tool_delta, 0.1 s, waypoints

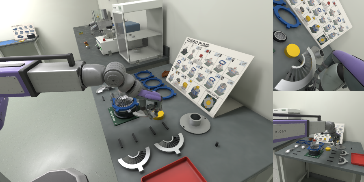R 26 407 446, 10 97 -24, 93 -1 37, 0, tips 15 35 121, 16 59 122, 7 33 71, -8 29 64, -17 31 57. Base. Camera 516, -6 54 84, 99 11 0

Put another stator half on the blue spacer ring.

R537460483500500500500t507540475i509459476m500500500r500501499l501500501 B500501500
